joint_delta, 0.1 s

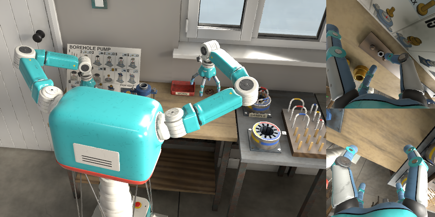R joints 94 81 -70 105 -72 96 -37, 447 -338 236, 1 1 -100, -13 -99 -1, 123, tips 0 -69 122, 69 0 123, 0 68 123, -67 0 123. L joints 88 74 -91 118 -87 70 67, 415 286 58, -1 -1 -100, 99 10 -1, 29, tips 0 21 123, 96 0 108, 0 -22 123, -95 0 110. Torso joints 324. Camera -933 -469 1247, 74 18 -65, 25 -97 2

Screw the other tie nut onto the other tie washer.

R500499500499500500500501t500500500i499500500m500500500r500500500 L488491493500477490511501i499500501m500500500r498500498
